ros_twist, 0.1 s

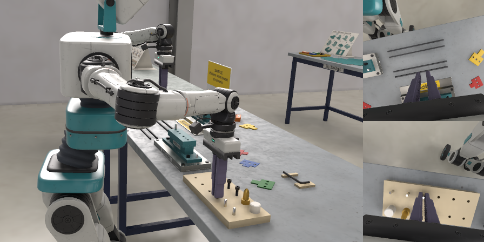R 375 -354 40, 0 0 -100, -22 97 0, 7. L 301 380 152, 0 0 -100, -17 98 0, 17. Base. Camera 88 -1388 546, 16 95 -28, 99 -15 5

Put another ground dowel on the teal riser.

right_twist: {linear: {x: 0.000, y: 0.001, z: 0.150}, angular: {x: 0.00, y: 0.00, z: 0.00}}
right_gripper: {position: 0.000}
left_twist: {linear: {x: 0.000, y: 0.000, z: 0.000}, angular: {x: 0.00, y: 0.00, z: 0.00}}
left_gripper: {position: 0.017}
cmd_vel: {linear: {x: 0.000, y: 0.000}, angular: {z: 0.00}}
